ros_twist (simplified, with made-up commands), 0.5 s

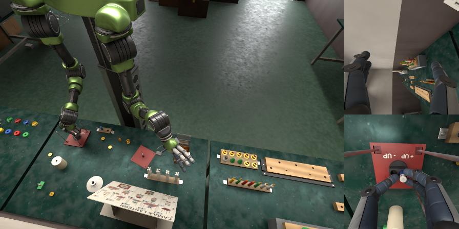R 318 -144 70, -3 3 -100, -35 94 4, 10, tips 0 -15 145, 12 12 146, -12 12 146. L 339 664 411, 49 86 -14, -8 -12 -99, 126, tips 0 75 145, 12 -74 147, -12 -74 147. Base. Camera 618 694 1176, -54 -21 -81, -40 92 3

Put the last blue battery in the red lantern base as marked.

right_twist: {linear: {x: 0.000, y: 0.007, z: 0.102}, angular: {x: 0.01, y: -0.03, z: -0.05}}
right_gripper: {position: 0.017}
right_thumb: {thumb_x: 0.000, thumb_y: -0.002, thumb_z: 0.000}
right_index: {index_x: 0.000, index_y: 0.003, index_z: 0.000}
right_middle: {middle_x: 0.000, middle_y: 0.003, middle_z: 0.000}
left_twist: {linear: {x: 0.000, y: 0.000, z: 0.000}, angular: {x: 0.00, y: 0.00, z: 0.00}}
left_gripper: {position: 0.126}
left_thumb: {thumb_x: 0.000, thumb_y: 0.000, thumb_z: 0.000}
left_index: {index_x: 0.000, index_y: 0.000, index_z: 0.000}
left_middle: {middle_x: 0.000, middle_y: 0.000, middle_z: 0.000}
cmd_vel: {linear: {x: 0.000, y: 0.000}, angular: {z: 0.000}}
